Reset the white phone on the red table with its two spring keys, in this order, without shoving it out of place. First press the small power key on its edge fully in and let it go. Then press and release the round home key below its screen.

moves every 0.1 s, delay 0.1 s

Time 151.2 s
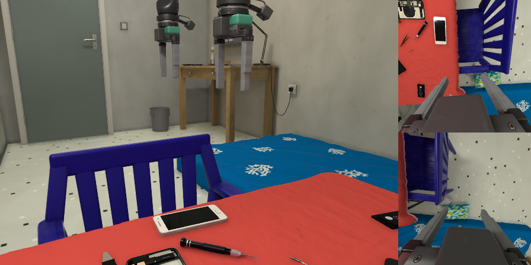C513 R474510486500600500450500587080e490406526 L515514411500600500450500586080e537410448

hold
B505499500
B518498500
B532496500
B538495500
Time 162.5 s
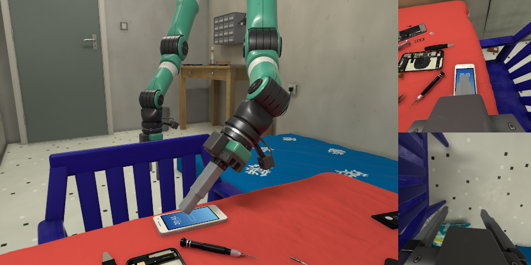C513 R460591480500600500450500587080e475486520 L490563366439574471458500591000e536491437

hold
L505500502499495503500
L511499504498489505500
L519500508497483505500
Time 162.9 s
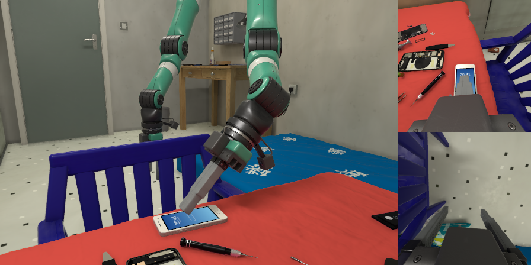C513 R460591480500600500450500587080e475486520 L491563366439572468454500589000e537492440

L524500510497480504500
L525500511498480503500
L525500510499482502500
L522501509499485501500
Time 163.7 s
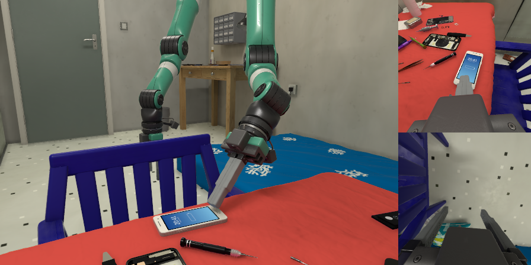C513 R460591480500600500450500587080e475486520 L504563371450569448428500570000e540499460

hold
hold
hold
L500502500
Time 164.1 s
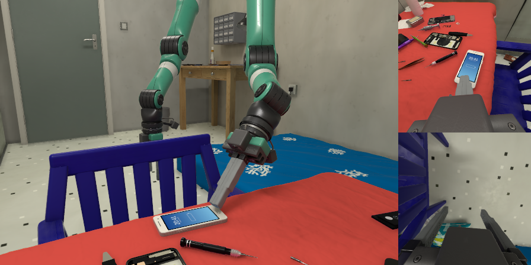C513 R460591480500600500450500587080e475486520 L504564371450569448428500569000e541499460

L500504501
L500506501
L500506501
L500506501
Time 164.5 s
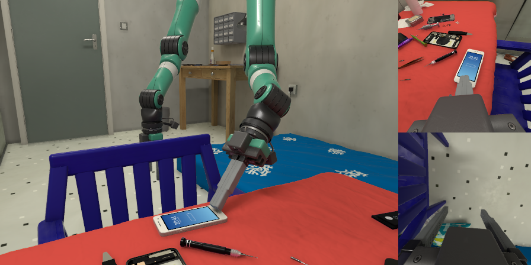C513 R460591480500600500450500587080e475486520 L504565372450569448428500569000e541499460

L500505502
L500505503
L500505504501500499500
hold
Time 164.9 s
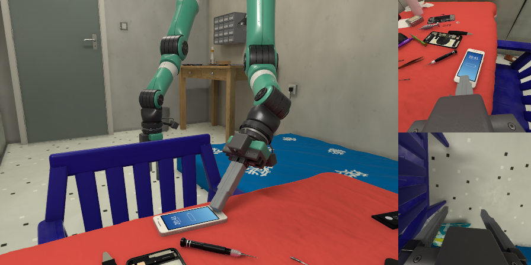C513 R460591480500600500450500587080e475486520 L504565371450569447428500569000e541499460

hold
hold
hold
L500507505
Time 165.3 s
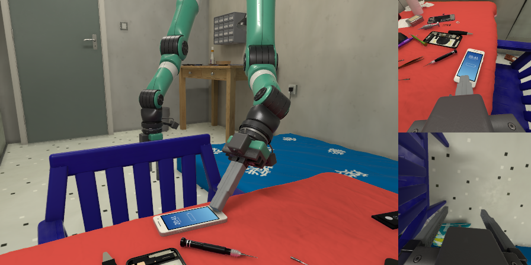C513 R460591480500600500450500587080e475486520 L504565371450569447428500569000e541499460

L500509506
L501511507
L501512507
hold
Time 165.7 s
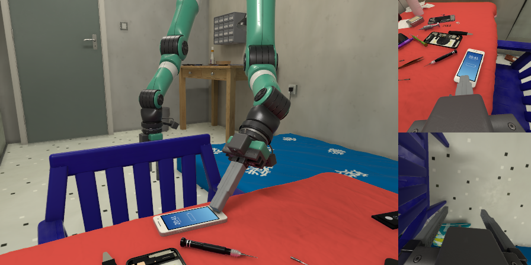C513 R460591479500600500450500587080e475486520 L504565371450568447428501569000e541499461

L500512508
hold
hold
L500507504
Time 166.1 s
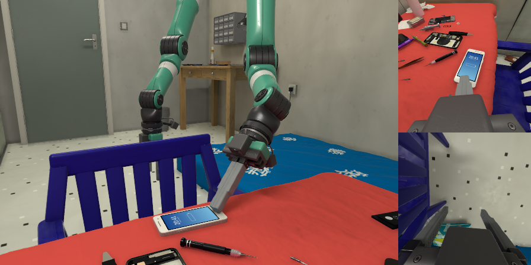C513 R460591479500600500450500587080e475486520 L504565371450568446427501569000e541499461

L500501501
L500494500
L500486501501500500500
L503475502497500502500
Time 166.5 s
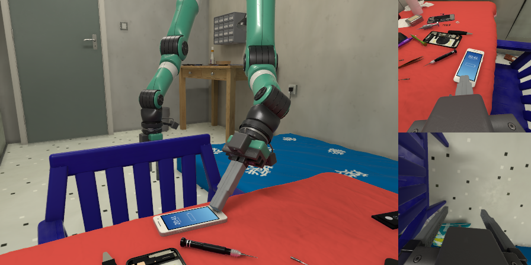C513 R460591480500600500450500587080e475486520 L504565372450569448428500569000e541499460

L505467505494500506540
L509464509492500509540
L510463510490500510540
L509467509490500509540
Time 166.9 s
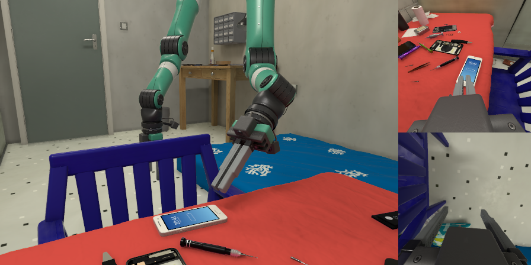C513 R460591480500600500450500587080e475486520 L507553374445561443428499569019e542500468

L507473508492500508540
L504483505494500506540
L502491503497500503532
hold
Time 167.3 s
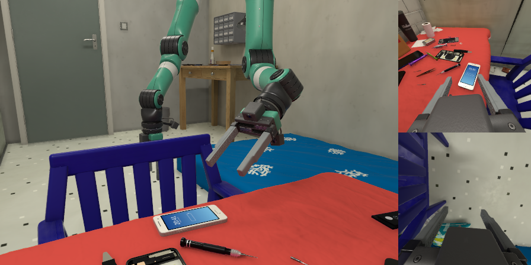C513 R460591480500600500450500587080e475486520 L508546376441553439428499569077e542501473

L500499500
hold
hold
hold
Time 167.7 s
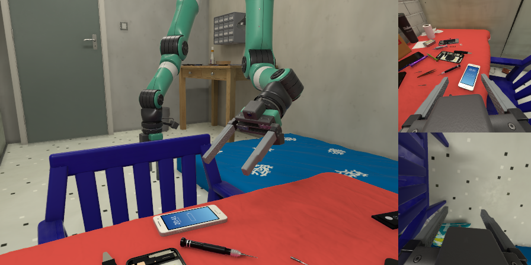C513 R460591480500600500450500587080e475486520 L508546376441553439428500569080e542501473

hold
hold
hold
hold
